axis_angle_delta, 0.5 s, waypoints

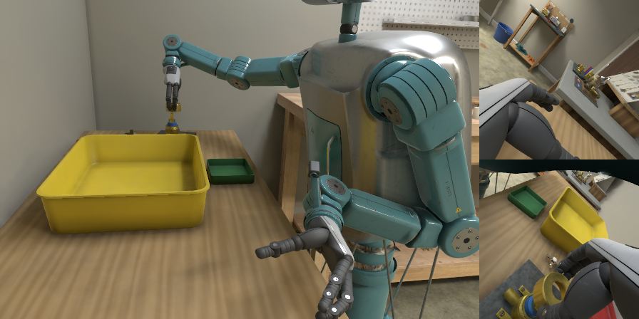R 504 -524 135, 0 1 -100, 16 99 1, 45, tips 15 15 125, 21 75 125, 4 76 125. L 362 399 78, 88 46 -13, 47 -87 17, 96, tips 15 12 123, 21 -106 124, 4 -106 125. Base. Camera 522 797 390, -19 -93 -33, -98 18 4

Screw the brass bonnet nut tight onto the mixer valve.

right position: 0.7 -0.4 -0.1; rotation: -0.75 -0.20 0.64 0.9; gripper: 3.1; thumb: 0.1 2.3 -0.4; index: -0.1 -1.4 -0.3; middle: 0.0 -0.8 -0.2
left position: 0.0 0.0 0.0; rotation: -0.27 -0.96 -0.08 0.2
base: 0.0 0.0 0.0
